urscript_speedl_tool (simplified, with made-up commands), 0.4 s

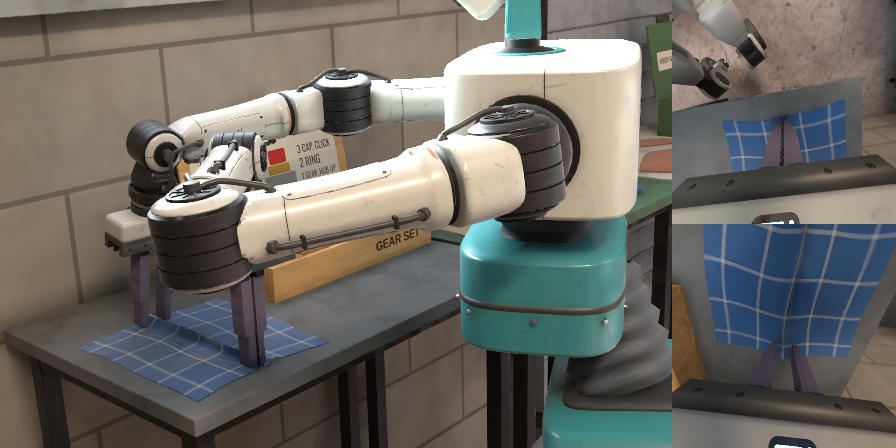R -292 471 1251, -14 98 14, -71 0 -70, 26. L -132 473 1089, 0 100 1, -72 0 -70, 2. Base. Camera 486, -1 27 96, 100 5 0

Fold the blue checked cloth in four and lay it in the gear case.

right: speedl(in_tool([-0.002, 0.001, 0.000, 0.00, 0.01, 0.00]), a=5)
right: rq_move(221)
left: speedl(in_tool([0.001, 0.001, 0.000, 0.00, 0.00, 0.00]), a=5)
left: rq_move(252)
set_base([0.000, 0.000, 0.000])
